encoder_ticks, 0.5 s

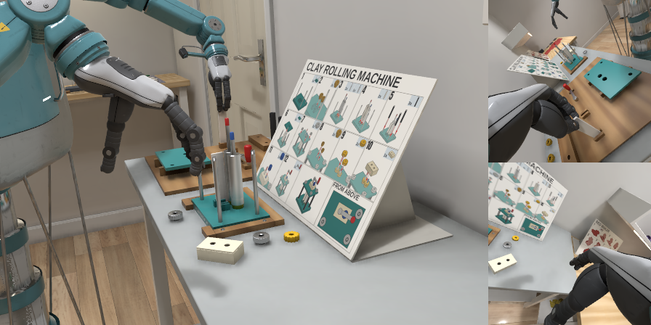R joints 27 37 -24 130 26 -98 40, 439 -228 211, 0 0 -100, 100 0 0, 96, tips 15 -12 123, 21 106 124, 4 106 125. L joints 87 86 -116 69 146 -61 -104, 343 553 129, 0 0 -100, -48 88 0, 0, tips 15 -40 124, 23 -54 125, 6 -54 125. Torso joints 381. Base. Camera 679 -814 393, -20 94 -29, 98 18 -8
2354,2475,1772,3530,2345,934,2508,96,15,-12,123,21,106,124,4,106,125,3035,3031,731,2833,3707,1353,861,0,15,-40,124,23,-54,125,6,-54,125,381,0,0,2048

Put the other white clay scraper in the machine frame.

2354,2475,1772,3529,2345,934,2508,96,15,-12,123,21,106,124,4,106,125,3078,3153,824,3144,3502,1409,1131,0,17,-58,117,22,-46,122,5,-46,121,381,0,0,2048
